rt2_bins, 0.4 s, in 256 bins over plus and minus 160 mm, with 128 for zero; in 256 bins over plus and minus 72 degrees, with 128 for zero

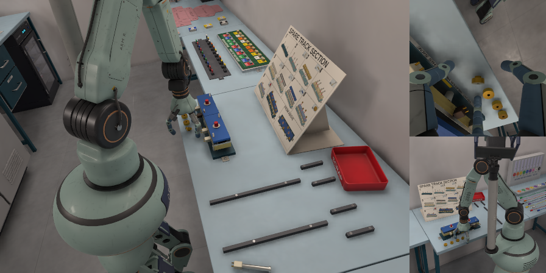R 205 256 18, -1 0 -100, -50 87 0, 96, tips 0 -56 147, 48 28 147, -49 28 146. Base. Camera 179 -620 677, 7 77 -63, 97 -20 -13

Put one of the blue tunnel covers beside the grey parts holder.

0 127 128 140 127 127 127 82 128 128 128 128 128 128 128 128 128 128 128 128
